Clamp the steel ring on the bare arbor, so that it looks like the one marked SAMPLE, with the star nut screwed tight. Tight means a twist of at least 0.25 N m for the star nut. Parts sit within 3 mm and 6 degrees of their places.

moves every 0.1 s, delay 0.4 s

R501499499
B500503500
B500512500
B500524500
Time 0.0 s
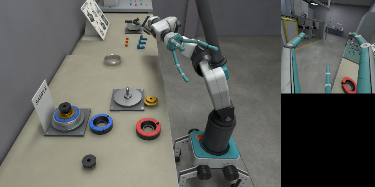C538 R553600432542507410413531462175t500404700i583548700m417548700e516620584

R502500493 B500537500
B500547500
B500555500
B500561500
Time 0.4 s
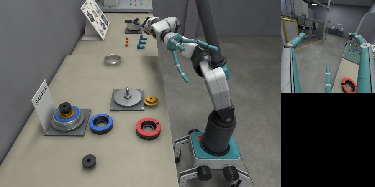C538 R553600431542506410413531461175t500404700i583548700m417548700e516620582

B500564500
B500566500
B500565500
B500562500
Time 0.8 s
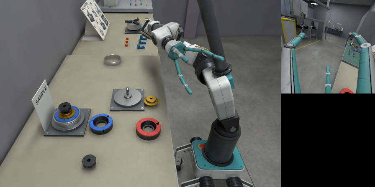C538 R553600411542507410413531461175t500404700i583548700m417548700e515619562

B500557500
B500550500
B500541500
B500530500
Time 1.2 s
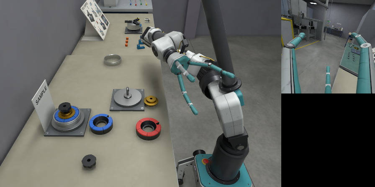C538 R552600379542507410413531462175t500404700i583548700m417548700e515620535

R501499502 B500517500
hold
hold
hold
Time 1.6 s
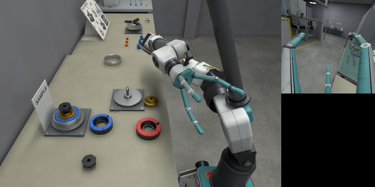C538 R552600359542507410413531462175t500404700i583548700m417548700e515621514

hold
hold
hold
hold
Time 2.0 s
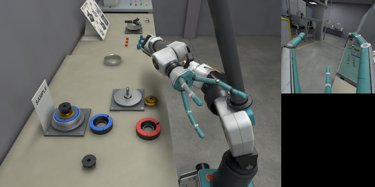C538 R552600358542506410413531462175t500404700i583548700m417548700e515622510

hold
hold
R496500499502500501500t500501500i499500500m501500500
R488500499504501502500t500507500i494497500m506497500
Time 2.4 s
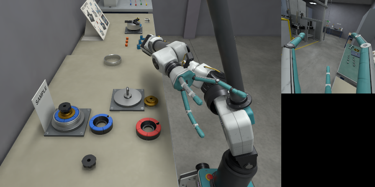C538 R552600357542506410413531461175t500404700i583548700m417548700e515621509

R474501500508501504500t500512500i490494500m510494500
R461502502512502507500t500511500i490494500m510494500
R448504504516503509500t500511500i491494500m509494500e491504490
R440506506519504511500t500511500i491495500m509495500
R436508509520505512500t500504501i495497501m505497501
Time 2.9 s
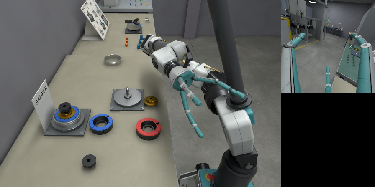C538 R550601357542508410413531462174t500407700i581547700m419547700e515621509

R435510511521505512500t500514501i482490502m518490502
R437511513522505513500t500503499i498499499m502499499
R439513515522506513500t500506500i492495500m508495500e499476485
R442515517522506513500t500495499i507504498m493504498e501476487
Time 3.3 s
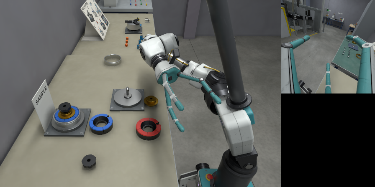C538 R534603359538526411409529469141t500423700i567538700m433538700e512621506

R444517520522506514500e502477488
R447519522521506514500e502480489
R449521524521506514500i502501500e502483490
R452523526521507514500e502485491
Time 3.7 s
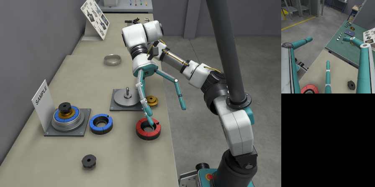C538 R512609364528551419404522480123t500431700i558534700m442533700e510615500

R454524528521507514500e503485492
R457526530521507514500
R458528532521507514500
R461529535521507515500
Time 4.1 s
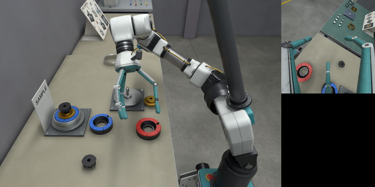C538 R493617372514572432401510490132t500428699i563536699m437536699e511607496

R465531536520507515500
R466534539520506516500
R468536541520506515500
R473534540518506514500e505505513
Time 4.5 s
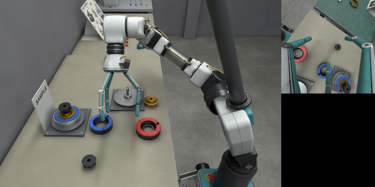C538 R478625381500585448400498497132t500428699i563536700m437536699e512603494

R478531536516506513500e506504513
R485524528512504510500
R491516519509503507500
R495509510
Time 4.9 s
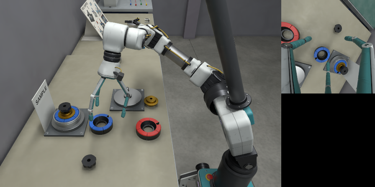C538 R463638397479594472402479503132t500428699i563536700m437536699e513603496

hold
hold
hold
hold
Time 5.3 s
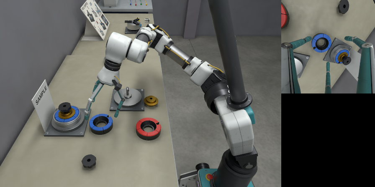C538 R456647409467594487406467504132t500428699i563536700m437536699e515603499

hold
R502498498
R502497497
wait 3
R500499499501500497500
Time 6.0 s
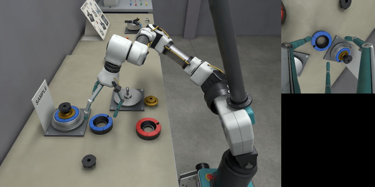C538 R455649410466593490406466504132t500428699i563536700m437536699e515604499

R499501500503500492500
R498504499505500486500
R498509499506500481500
R498515498506500479500
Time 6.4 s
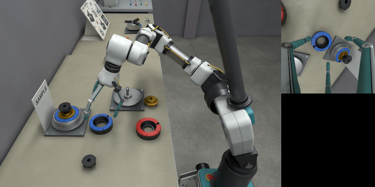C538 R455648410466593490406466504132t500428699i563536700m437536699e515603499

R498521498506500479500
R499528498505500484500
R500531498504500489500
R501531499e492515497
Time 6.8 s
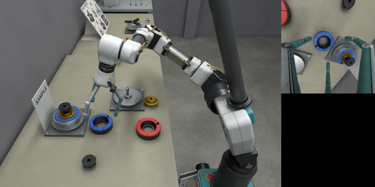C538 R455650410478597494402478503132t500428699i563536700m437536699e512603494

R501526499e495512501
R502519499
R501512499
R502506499
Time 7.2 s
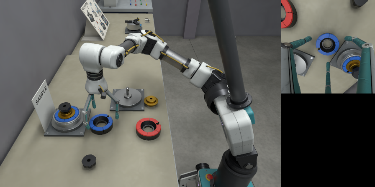C538 R456659410498600499400498502132t500428699i563536700m437536699e507606486

hold
hold
hold
Rt500503500i498499500m503498500
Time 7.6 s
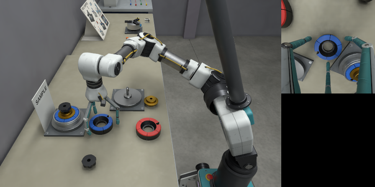C538 R456666410500600500400500502132t500428699i563536700m437536699e505609486

Rt500509500i493496500m508495500
Rt500512500i490494500m511494500
Rt500512500i490494500m511494500
Rt500512500i489494500m511494500
Rt500505500i490494500m505497500
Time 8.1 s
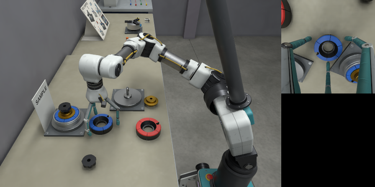C538 R456667410500600500400500502132t500428699i563536700m437536699e505609487

Rt500501500i496498500m500500501
Rt500507500i492496500m509494500
Rt500520498i477487497m526485497
Rt500532495i462478492m541476492
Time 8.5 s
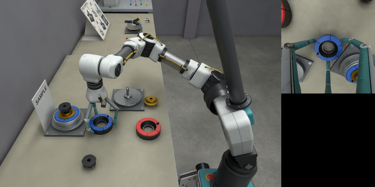C538 R456667411500600500400500502101t500444699i550528699m450529699e505609487

R501498499t500533494i459476491m543475491
R500493499t500532495
R501485499t500530495i461477492m540475492
R503470502499498502500t500529496i462478493m539476493
R507455506499497505500i463478493m538477493
R511447511498495509500t500528496i464478493e517481517
R513447515498493511500m537477493e519482521
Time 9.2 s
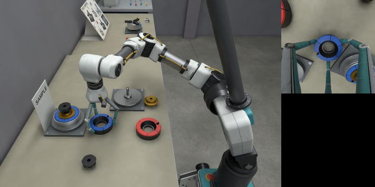C538 R456667411500600500400500502096t500448699i547527699m451529699e505609487

R512457515498493510500i464479493m538477493e518486521
R511467512499494508500
R507479507
R505486502500498503500
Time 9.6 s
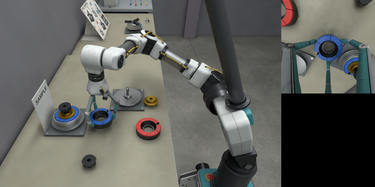C538 R457657412496600499400496499096t500448699i547528700m451529699e508605489

hold
hold
hold
hold
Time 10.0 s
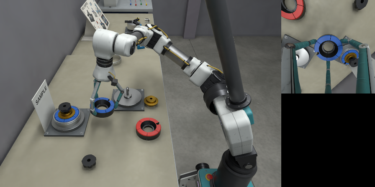C538 R459647417486599496401486492096t500448699i547527700m451529699e514601495

hold
R505492504500499502500
R508488508500496505500
R513482515500493508500
R517478521501491510500
R523479530502487511500
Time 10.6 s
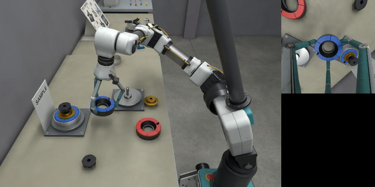C538 R460646417485599496401485491096t500448699i547527700m451529699e514601496

R528483538504484510500
R530488544507481506500e530511541
R530491546509480501500e529510536
R528493544509480495500i462480493e522510527
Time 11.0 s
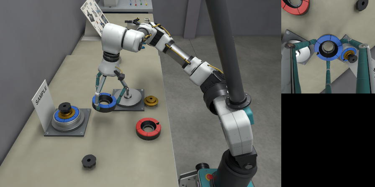C538 R462643421479598495404478485096t500448699i547527700m451529699e518601501

R526494541509480490500e517510521
R523495538507482486500e515506516
R520496535506483484500e514501512
R517499530504486484500e510500508
